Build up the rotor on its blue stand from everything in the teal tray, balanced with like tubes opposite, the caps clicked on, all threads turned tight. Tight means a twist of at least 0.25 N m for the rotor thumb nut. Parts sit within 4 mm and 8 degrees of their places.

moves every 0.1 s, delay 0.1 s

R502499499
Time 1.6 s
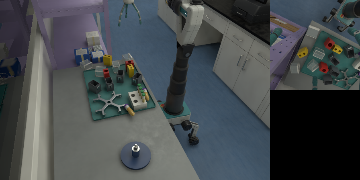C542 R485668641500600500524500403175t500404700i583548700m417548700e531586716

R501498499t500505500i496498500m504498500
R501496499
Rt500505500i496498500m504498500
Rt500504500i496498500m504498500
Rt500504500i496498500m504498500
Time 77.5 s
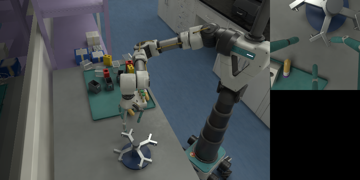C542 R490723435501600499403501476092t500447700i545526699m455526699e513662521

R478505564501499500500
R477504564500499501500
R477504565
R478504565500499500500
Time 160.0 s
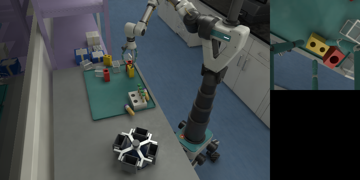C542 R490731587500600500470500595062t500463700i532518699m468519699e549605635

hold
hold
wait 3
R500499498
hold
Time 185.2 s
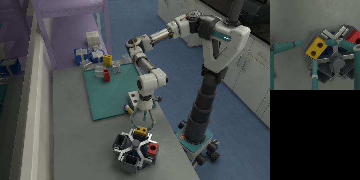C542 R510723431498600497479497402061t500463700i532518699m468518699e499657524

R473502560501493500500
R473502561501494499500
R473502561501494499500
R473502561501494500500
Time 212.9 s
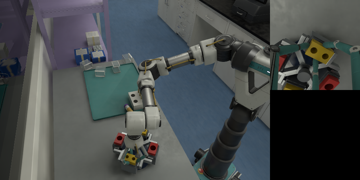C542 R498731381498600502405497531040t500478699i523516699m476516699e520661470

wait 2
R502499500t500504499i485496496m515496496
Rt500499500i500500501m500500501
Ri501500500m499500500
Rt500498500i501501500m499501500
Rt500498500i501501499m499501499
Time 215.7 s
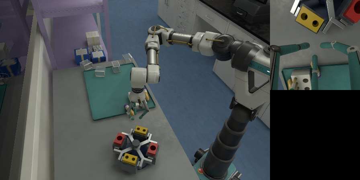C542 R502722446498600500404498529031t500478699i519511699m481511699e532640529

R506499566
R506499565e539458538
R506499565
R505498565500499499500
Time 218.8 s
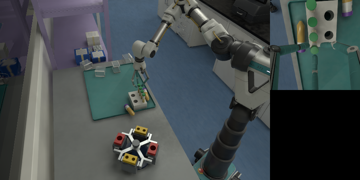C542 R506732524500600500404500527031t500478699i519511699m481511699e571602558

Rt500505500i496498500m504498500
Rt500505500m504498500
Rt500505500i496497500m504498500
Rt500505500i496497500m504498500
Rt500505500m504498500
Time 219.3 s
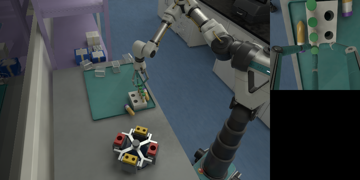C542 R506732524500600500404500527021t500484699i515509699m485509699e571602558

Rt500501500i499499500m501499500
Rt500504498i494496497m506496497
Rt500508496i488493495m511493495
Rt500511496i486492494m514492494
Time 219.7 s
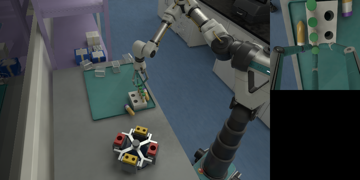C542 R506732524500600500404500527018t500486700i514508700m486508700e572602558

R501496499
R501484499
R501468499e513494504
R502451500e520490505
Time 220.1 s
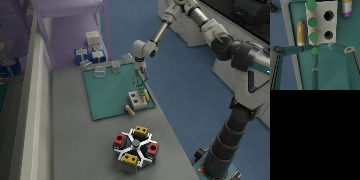C542 R506731524500600500404500527016t500487699i513507699m487507699e572602558

R501440499e524488505
R502435497e524487504
R501435492
R501446477500500499500
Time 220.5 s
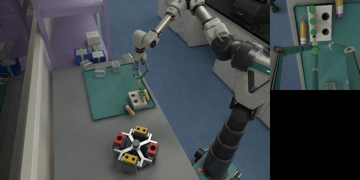C542 R506712524499600500404499527016t500487699i513507699m487507699e581597560

R500460459
R499478444
R499491436
R499499434
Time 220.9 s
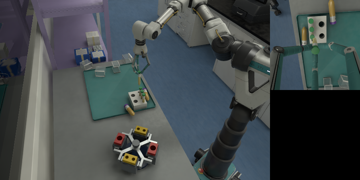C542 R506697513500600500404500527016t500487699i513507699m487507699e581595559

R500501433
R499501433e455531488
R500501433
R499501433
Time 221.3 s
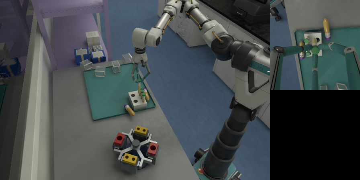C542 R506697490500600501404500527016t500487699i513507699m487507699e566602556

R500501433
R500501432
R501501432
R500500433
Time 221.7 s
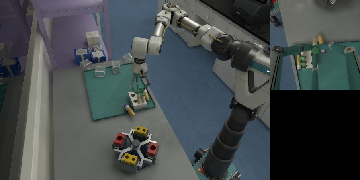C542 R505698467500600500404500527016t500487699i513507699m487507699e548618547

R500500433
R500500434
R501500436
R501500446
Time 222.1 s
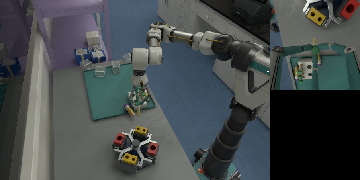C542 R505698444501600500404501527016t500487699i513507699m487507699e532639530

R502500459e484521464
R502499477e492508481
R502498490
hold
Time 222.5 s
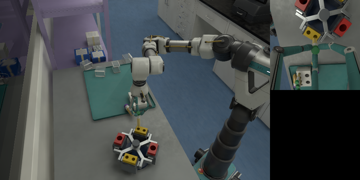C542 R505699428501600500404500527016t500487699i513507699m487507699e525649514

hold
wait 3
R502499501
Rt500509497i486493495m514493495
R502499501
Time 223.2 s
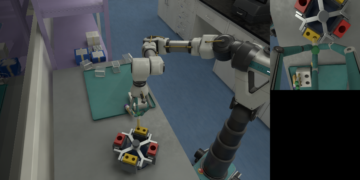C542 R505699427500600500404500527016t500487699i513507699m487507699e525649513

hold
hold
R503504499501500502500
R504511498501500504500
R504521498
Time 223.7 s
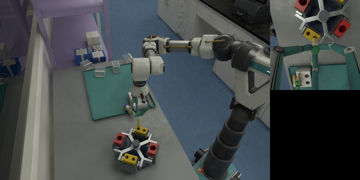C542 R505699428500600500404500527016t500487699i513508699m487507699e525649514

R503529499
R502539500
R501544500
R501540500
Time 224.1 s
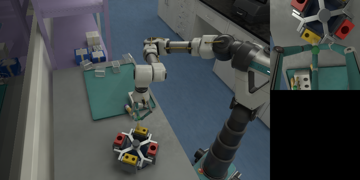C542 R505709427497600501404497527016t500487699i513508699m487507699e526652515

R502530500
R502517500
hold
hold
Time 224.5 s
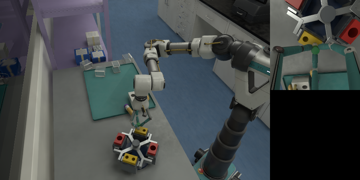C542 R505721427497600501404497527016t500487699i513508699m487507699e528655515

hold
hold
Rt500504499i493497498m507496498
Rt500501500i500500501m500500501
Rt500499500i501500500m499500500
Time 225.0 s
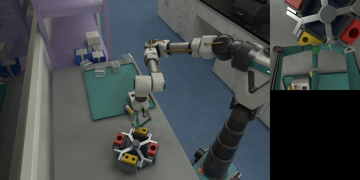C542 R505721427497600501404497527016t500487699i513508699m487508699e528656516

Rt500498500i501500500m499501500
Rt500498500i502501499m499501499
Rt500497500m498501500
Rt500497500i503502500m497502500
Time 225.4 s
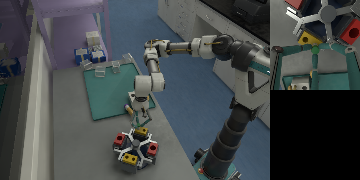C542 R505721427497600501404497527021t500484699i515509699m485509699e528656516

Rt500496500
Rm498501500
Rt500498500i501501500
R501491503
R502478507t500499500
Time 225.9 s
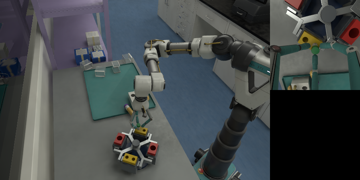C542 R505721427497600501404497527028t500480699i518510699m482510699e528656516

R502473521t500498500i501501500m499501500
R504479540
R504491557500500499500i501500500
R505499565m499500500
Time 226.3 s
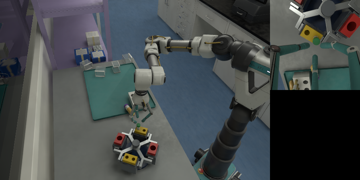C542 R505715433497600501404496527031t500478699i519511699m481511699e529650522

R505504566
R505506566500500499500
R505506566
R505506566500500499500e541436531
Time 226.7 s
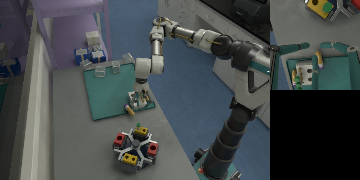C542 R506716456498600501404497527032t500478699i519511699m481511699e540629541

R505506567e540444523
R505506567500500499500
R504506567
R505506567
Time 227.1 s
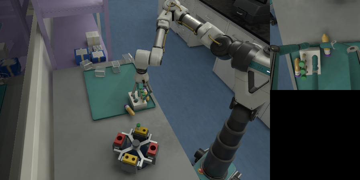C542 R507718480499600501404498527032t500478699i519511699m480511699e554608550

R505506566500500499500
R504506566
R504506559
R503504549
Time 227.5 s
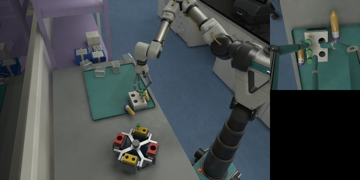C542 R508721503500600500404500527032t500478699i519511699m480511699e566595553

R503502532500500500500
R502500516
hold
hold
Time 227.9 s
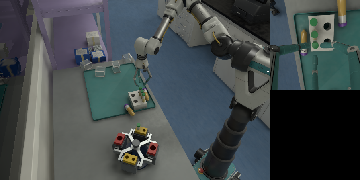C542 R509722517500600500404500527032t500478699i519511699m480511699e571591554

hold
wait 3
R501500498
hold
hold
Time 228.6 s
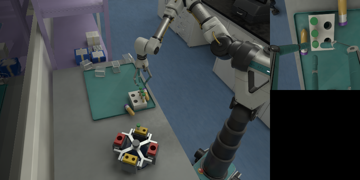C542 R509722517500600500404500527032t500478699i519511699m480511699e571591554

hold
R501509499
R500519499
R500525499e486518501
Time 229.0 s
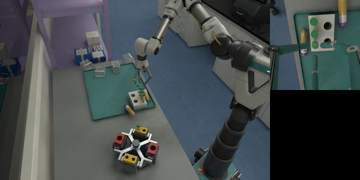C542 R509724516500600500404500527032t500478699i519511699m480511699e570591553

R500522499
R501514498
hold
hold
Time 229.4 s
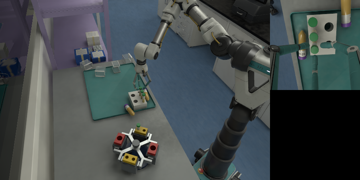C542 R509732516500600500404500527032t500478699i519511699m480511699e566596554

Rt500502500i498499500m502499500
Rt500504500i496498500m504498500
Rm504498500
Rt500504500i496498500m504498500
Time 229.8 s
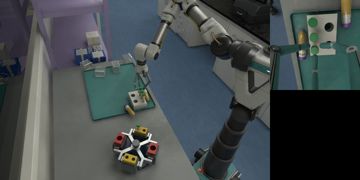C542 R509732516500600500404500527026t500480699i517510699m483510699e566596554

Rt500504500i496498500m504498500
Ri496498500m504498500
Rt500504500i496498500m504497500
Rt500501500i497498499m503498499
Rt500505498i492495497m508495497
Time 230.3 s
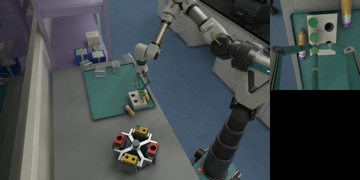C542 R509732516500600500404500527018t500484699i513508700m487508700e566596554

Rt500509496i487492494m513492494
R501496500t500511496m514492494
R501483500t500510497i487493495
R501465499m513493495
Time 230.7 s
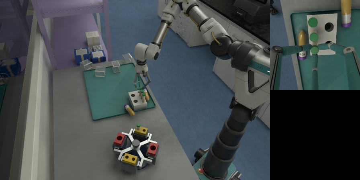C542 R509731516500600500404500527016t500485698i512507699m488507699e566596554

R501447499
R502436498t500509497
R502432496
R502433489
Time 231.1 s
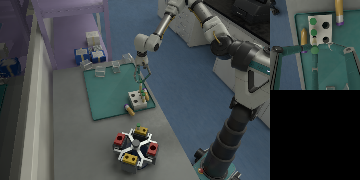C542 R508714516499600500404499527016t500485698i512507699m488507699e574589554

R502446472e510494501
R502460454
R503477439
R503487432
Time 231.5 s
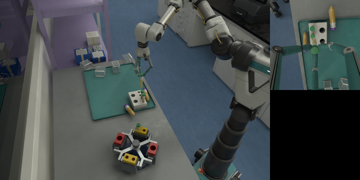C542 R509696506499600500404499527016t500485698i512507699m488507699e580584554

R503493430
R503494429
R504494429
R504494430
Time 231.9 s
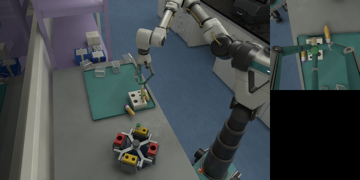C542 R510693482500600501404500527016t500485698i512507699m488507699e566591551

R504495432e447564484
R504495435e445584477
R503495441e449601470
R503495448e457601462
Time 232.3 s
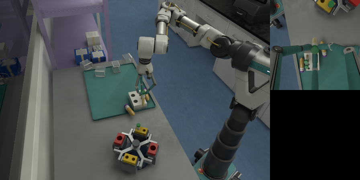C542 R511692459500600500404500527016t500485698i512507699m488507699e547612545

R503496452e464583453
R504494448e467559447
R505494441e467538440
R505494441e471521444
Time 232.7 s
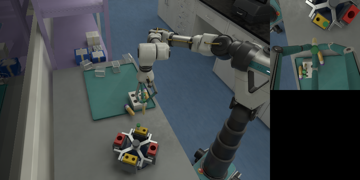C542 R512690441500600500404500527016t500485698i512507699m488507699e532644529

R504495449e477506453
R503496467e487499473
R503497484
hold
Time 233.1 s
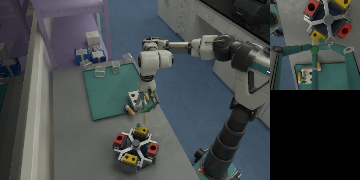C542 R512689425500600501404500527016t500485698i512507699m488507699e523649510

hold
hold
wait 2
R502498501
hold
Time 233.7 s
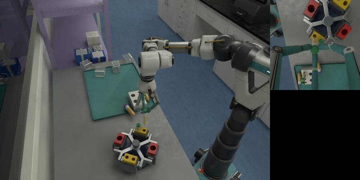C542 R513689424500600500404500527016t500485698i512507699m488507699e523649509

hold
hold
R502501499
R502511499e502494508
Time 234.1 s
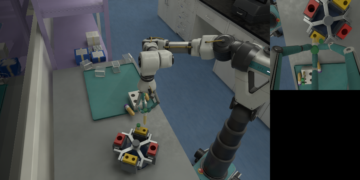C542 R513689425500600500404500527016t500485698i512507699m488507699e523649509

R502523498501500501500e502490510
R502531499e503489512
R502533499
R502534500
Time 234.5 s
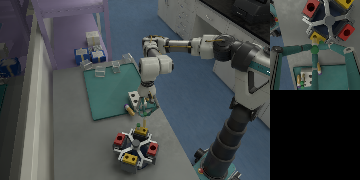C542 R513697424499600501404499527016t500485698i512507699m488507699e523647511

R502535500
R502541501
R501544500
R502541500
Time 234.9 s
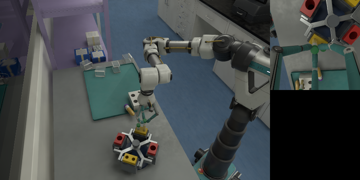C542 R513711424499600501404499527016t500485698i512507699m488507699e525650513

R502531500
R502518500
hold
hold
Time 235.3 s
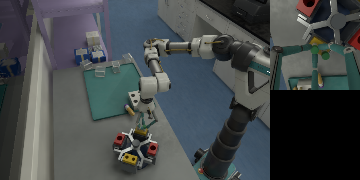C542 R513721425499600501404499527016t500485698i512507699m488507699e526653514

hold
Rt500506498i491494496m510494496
Rt500502500i497498499m504498499
Rt500499500i501500500m499500500
Rt500499500i501501500m499501500
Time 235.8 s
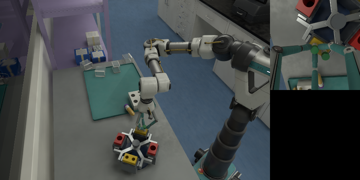C542 R513721425499600501404499527017t500485699i513507699m487507699e526654514

Rt500498500i501501500m498501500
Rt500498500i502501500m498501500
Rt500497500i502502500m497501500
Rt500498500i504502500m497502500
Rt500498500i503502500
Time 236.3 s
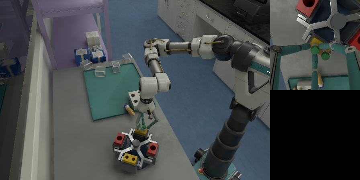C542 R513721425499600501404499527024t500481699i516509699m484509700e526654514

hold
R501497500t500499501m499501500
R501486503
R501475510t500498500i501501500m499501500
R501474527
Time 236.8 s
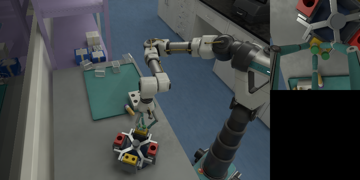C542 R513720425499600501404499527029t500479700i518510699m482511700e526653515

R502483545t500499500
R502494558
R502501563
R501505563
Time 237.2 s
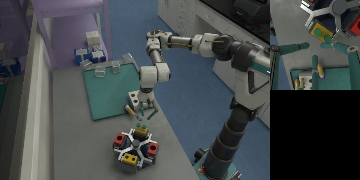C542 R512714438499600501404499527032t500478699i519511699m481511700e531643527

R501506563
R501507563
R501507563
R501506563e542450529
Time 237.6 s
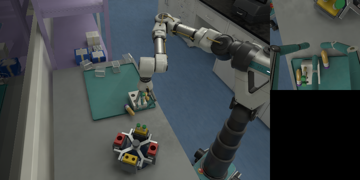C542 R512717460499600501404499527031t500478700i519511699m481511700e544625544

R501506563500500499500
R501506563
R501507563
R501507562
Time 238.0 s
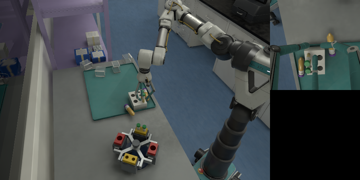C542 R512719482500600501404500527031t500478700i519511699m481511700e557609552

R501506560500500500500
R501505551
R501503538
R501501521
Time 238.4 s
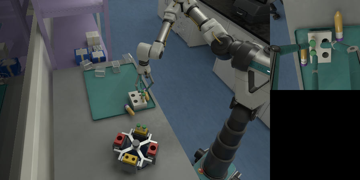C542 R512722503500600500404500527031t500478700i519511699m481511700e568598555

R501500509
hold
hold
hold
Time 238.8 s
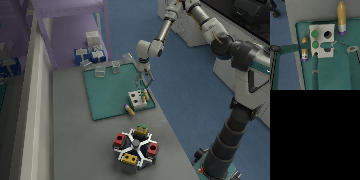C542 R512723508500600500404500527031t500478700i519511699m481511700e570596556

hold
hold
R501499498
hold
R501499498
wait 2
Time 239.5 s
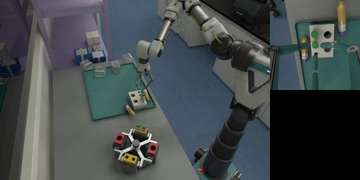C542 R512723508500600500404500527031t500478700i519511699m481511700e570596556

R501509499
R500519499499500500500
R500525500
R500523500
R501514500
